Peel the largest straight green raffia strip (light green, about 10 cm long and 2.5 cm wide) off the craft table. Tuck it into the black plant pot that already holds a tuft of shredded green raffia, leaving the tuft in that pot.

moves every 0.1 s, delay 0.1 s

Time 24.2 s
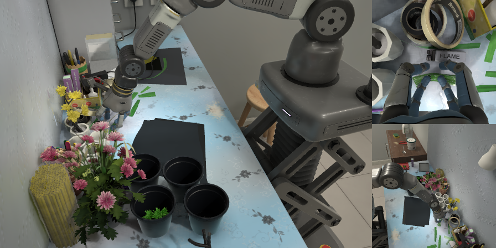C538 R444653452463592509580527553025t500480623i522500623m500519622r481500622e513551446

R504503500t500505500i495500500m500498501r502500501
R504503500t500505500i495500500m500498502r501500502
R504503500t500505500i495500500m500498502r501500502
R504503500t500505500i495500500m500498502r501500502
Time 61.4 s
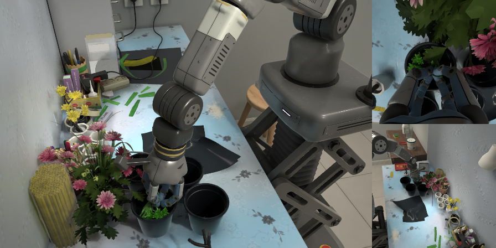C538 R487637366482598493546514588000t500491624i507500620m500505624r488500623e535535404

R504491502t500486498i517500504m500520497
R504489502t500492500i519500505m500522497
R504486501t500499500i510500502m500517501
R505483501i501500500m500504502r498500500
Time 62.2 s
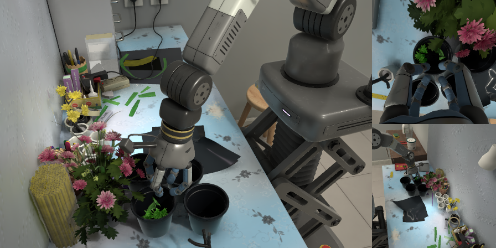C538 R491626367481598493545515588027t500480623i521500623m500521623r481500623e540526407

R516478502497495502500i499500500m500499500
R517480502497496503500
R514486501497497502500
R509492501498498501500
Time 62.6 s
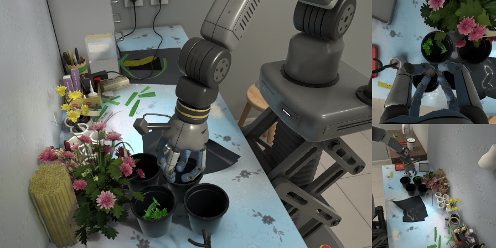C538 R497617367478597487539521590026t500481623i520500623m500520623r481500623e546517411

R505496501499499501500
hold
hold
R500498502
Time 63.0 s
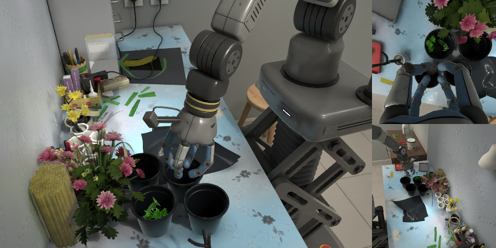C538 R499615367477596485537523590026t500481623i519500623m500520623r481500623e549515412

R500498503500499500500t500494500i506500500m500506500r494500500
R501499509502495500500t500482500i518500500m500518500r482500500
R502500517503490501500t500472500i529500500m500529500r471500500
R503500524504486501500t500468500i534500500m500534500r466500500
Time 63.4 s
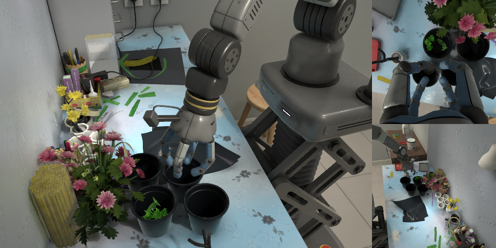C538 R499615369477596485532521592045t500470623i528500623m500529623r472500624e549514413

R504500528506484501500t500477500m500525500
R504500529506483501500
R503500529506483501500
R503500529506483501500
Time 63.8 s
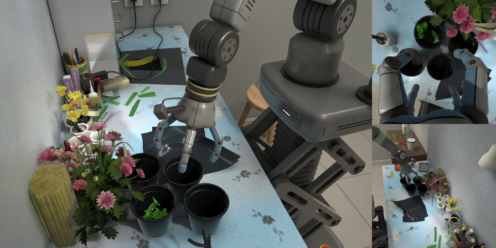C538 R501616381479597487508514599101t500443623i557500624m500557623r443500624e549511418

R503501529505482501500
R503502530505482500500
R502502530505483500500
R501503529505483500500
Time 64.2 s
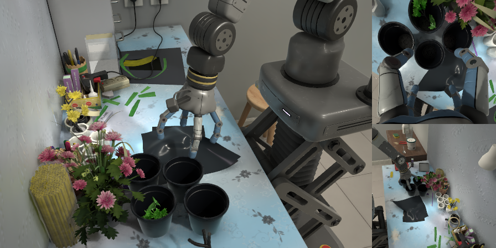C538 R502617394482598490481507598103t500442623i558500623m500558623r442500623e550509424

R501505528505482500500
R500508528505482500500
R498510527505482500500
R497512526505483499500
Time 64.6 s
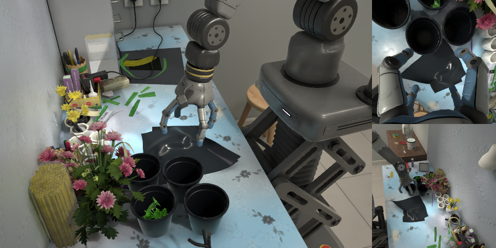C538 R502620406484598492456500590103t500442623i558500623m500558623r442500623e548508428

R495513524505483498500
R493516522505483497500
R492518519504482497500
R492519517504482497500
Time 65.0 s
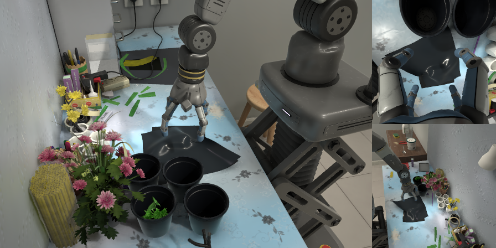C538 R499627415490599495434497575103t500442623i558500623m500558623r442500623e542512430

R492521516504482497500
R492522514503483497500
R493522513503483497500
R495524511503483497500
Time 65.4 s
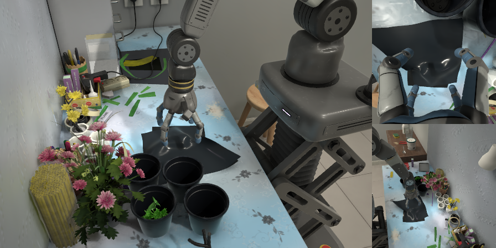C538 R496637422496600498416498554103t500442623i558500623m500558623r442500623e532519432

R496525508502484497500
R497523505501491498500
R499520504
R500515502
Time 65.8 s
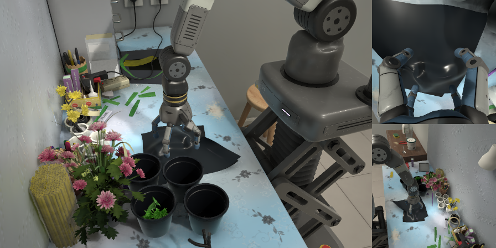C538 R494648425500600500407500538103t500442623i558500623m500558623r442500623e525528432

R501511501
R501509500
R500508500
R500505501
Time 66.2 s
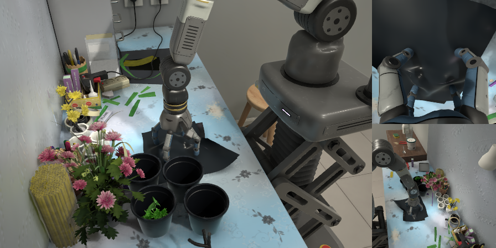C538 R494653425500600500408500538103t500442623i558500623m500558623r442500623e522533431

hold
hold
Rr501500500
hold
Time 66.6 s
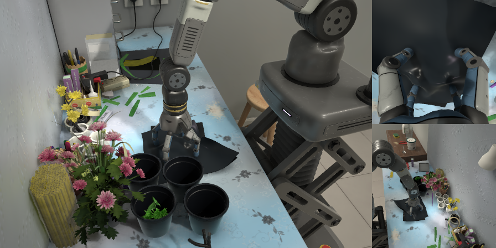C538 R494653425500600500408500538103t500442623i558500623m500558623r441500623e521534431

hold
R499502505500503500500i499500500
R497502508500506500500
R495501509500508500500t500501500
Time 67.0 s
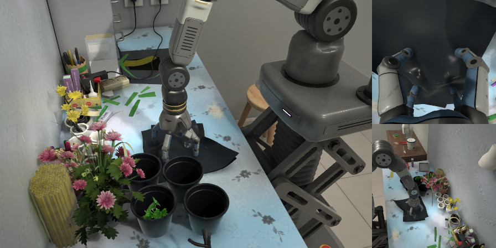C538 R494653426500600500409500541103t500441623i559500623m500558623r442500623e521534432

R494501510500509500500
R493501509500511501500
R493501508500512501500
R492501507500513500500r501500501
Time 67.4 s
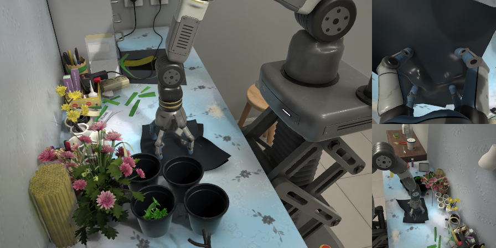C538 R491653429500600500416500554104t500441623i558500623m500558623r442500623e520534434

R492501506499514500500t500501500
R492501505499515500500
R492501504500514501500
R495501502500508501500
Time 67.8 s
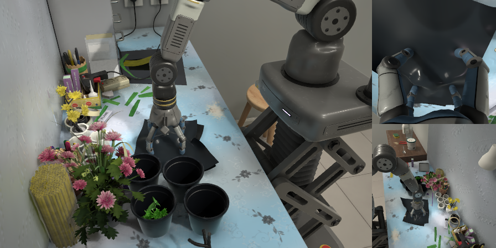C538 R487653431500600500429500570103t500442623i558500623m500558623r440500623e519536436

hold
Rr504500501
hold
R501500501
R501493501r505500501
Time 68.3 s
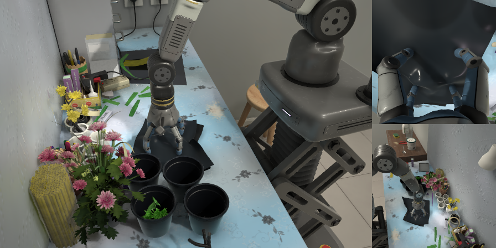C538 R486653431500600500432500573103t500442623i558500623m500558623r440500623e519536436

R501484502
R504473503r501500500
R508464505499501502500r499500499
R511460507499501506500r498500499
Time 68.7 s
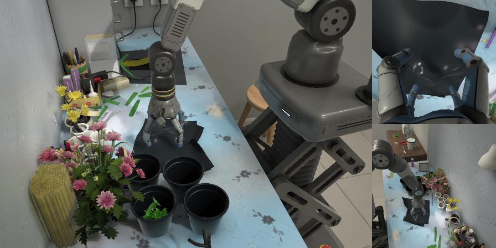C538 R487645432499600500432500573103t500442623i558500623m500558623r444500624e522531437

R514460508499500509500
R515462509499500509500
R514466509499500508500
R511474507500500506500
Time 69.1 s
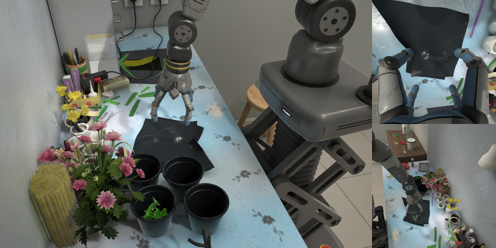C538 R492628435486599498433492574103t500442623i558500623m500558623r442500623e535515440

R507482504500500504500
R503490502500500502500
hold
hold
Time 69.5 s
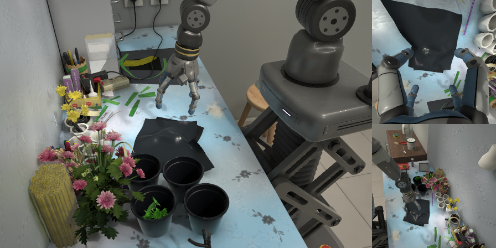C538 R495622437481598498433488573103t500442623i558500623m500558623r442500623e543509441

hold
hold
hold
R501499500
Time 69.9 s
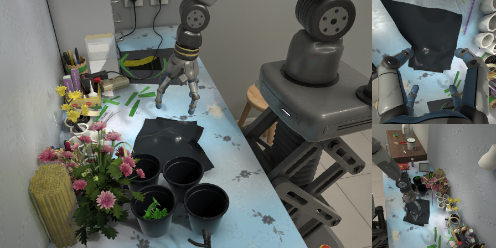C538 R495622437481598498433488573103t500442623i558500623m500558623r442500623e543509441

hold
hold
hold
hold
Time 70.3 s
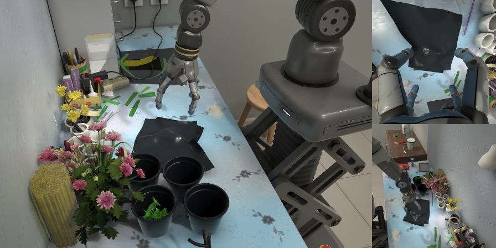C538 R495622437481598498433489574103t500442623i558500623m500558623r442500623e543509441

done
